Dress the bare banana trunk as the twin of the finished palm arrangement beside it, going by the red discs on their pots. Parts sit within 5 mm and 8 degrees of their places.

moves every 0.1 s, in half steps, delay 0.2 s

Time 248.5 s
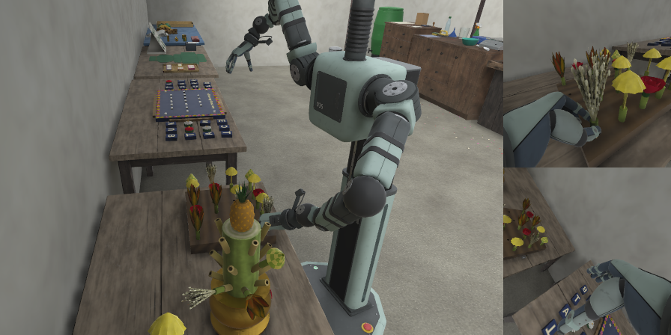C529 R490592629500600499410500457081t513490603i518589604m503590605r489590602e525510593 L518686490492574567599500512002t513472604i513452605m505463558r492466552e566606410

L515468418530470501500m500500497r500500498e582486462
L521482399534462503500
L527490393536460504500
L528496394535462506500m500499498r500499498
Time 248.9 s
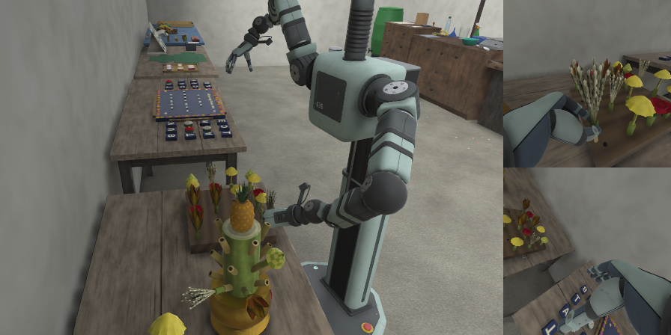C529 R490592629501600499410500457081t513490603i518589604m503590605r489590602e525510593 L519676477480562576596497528002t513472604i513452605m505463555r492466550e581602403

L530498395531460508500
L533498394531458510500
L535498395531458510500
L535494395529458509500r500499499
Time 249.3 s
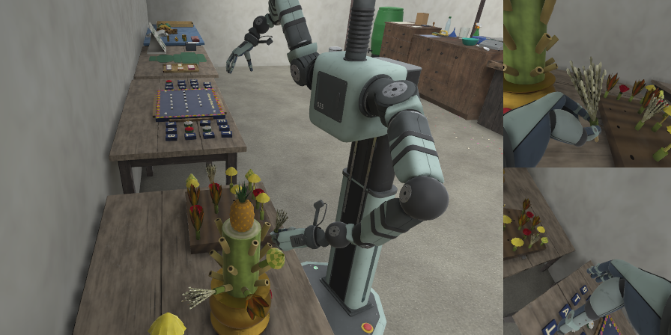C529 R490592628500600499410500457081t513490603i518589604m503590605r489590602e525510593 L525674454454541578584490554002t513472604i513453605m505462553r492465548e596602401

L534490396526458510500
L533484394526456510500
L528476396527454508500
L520466399524456505500e536486499
